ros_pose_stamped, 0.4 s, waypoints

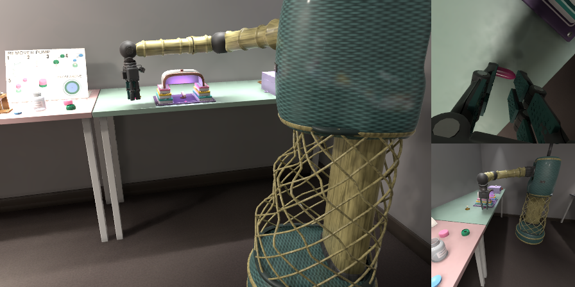R 856 -462 851, -1 0 -100, -57 82 0, 28. Base. Camera 381 1219 1233, 3 -93 -36, -100 -3 -1
pose: {position: {x: 0.8555, y: -0.4621, z: 0.8509}, orientation: {x: 0.301, y: -0.953, z: 0.001, w: 0.006}}
gripper: {position: 0.0277}
base: {forward: 0.0000, left: 0.0000, turn_left: 0.000}

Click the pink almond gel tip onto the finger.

pose: {position: {x: 0.8818, y: -0.5809, z: 0.8718}, orientation: {x: 0.466, y: -0.885, z: -0.002, w: 0.008}}
gripper: {position: 0.0252}
base: {forward: -0.0001, left: 0.0000, turn_left: 0.000}
